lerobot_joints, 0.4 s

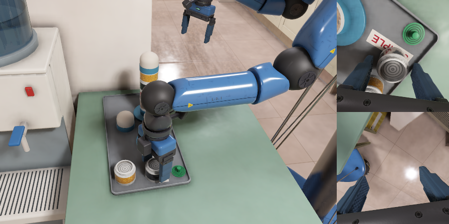R joints -13 16 93 2 -105 117, 535 -105 158, 7 5 -100, 97 -24 6, 94. L joints 34 17 71 0 -89 22, 458 474 39, 0 0 -100, -84 55 0, 71. Torso joints 780. Base. Camera 285 931 625, 24 -74 -63, -93 -35 6
{"right_j1.pos": -12.9, "right_j2.pos": 16.4, "right_j3.pos": 93.5, "right_j4.pos": 1.7, "right_j5.pos": -105.2, "right_j6.pos": 117.5, "right_grip.pos": 100, "left_j1.pos": 34.3, "left_j2.pos": 17.1, "left_j3.pos": 71.3, "left_j4.pos": 0.0, "left_j5.pos": -88.7, "left_j6.pos": 22.5, "left_grip.pos": 75, "t1.pos": 780.1, "forward.pos": 0.0, "left.pos": 0.0, "turn_left.pos": 0.0}

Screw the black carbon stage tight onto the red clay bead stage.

{"right_j1.pos": -12.9, "right_j2.pos": 16.4, "right_j3.pos": 93.5, "right_j4.pos": 1.7, "right_j5.pos": -105.2, "right_j6.pos": 117.5, "right_grip.pos": 100, "left_j1.pos": 34.3, "left_j2.pos": 17.1, "left_j3.pos": 69.2, "left_j4.pos": 0.0, "left_j5.pos": -86.0, "left_j6.pos": 22.5, "left_grip.pos": 33, "t1.pos": 780.1, "forward.pos": 0.0, "left.pos": 0.0, "turn_left.pos": 0.0}
